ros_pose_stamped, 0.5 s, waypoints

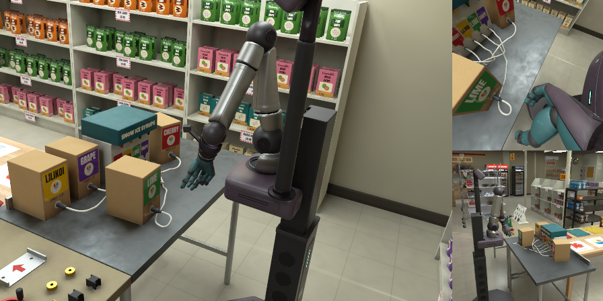R 268 190 184, 31 47 -82, 9 -88 -47, 59, tips 15 10 124, 24 84 126, 7 83 125, -10 40 66, -21 39 60. Base. Camera -364 1262 885, 38 -83 -41, -89 -45 9
pose: {position: {x: 0.2680, y: 0.1900, z: 0.1843}, orientation: {x: -0.955, y: -0.004, z: -0.162, w: 0.248}}
gripper: {position: 0.0586}
thumb: {thumb_x: 0.0145, thumb_y: 0.0099, thumb_z: 0.1244}
index: {index_x: 0.0236, index_y: 0.0836, index_z: 0.1255}
middle: {middle_x: 0.0067, middle_y: 0.0834, middle_z: 0.1254}
ring: {ring_x: -0.0100, ring_y: 0.0402, ring_z: 0.0661}
little: {little_x: -0.0211, little_y: 0.0393, little_z: 0.0597}
base: {forward: 0.0000, left: 0.0000, turn_left: 0.000}

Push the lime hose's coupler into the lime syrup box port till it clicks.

finished: true
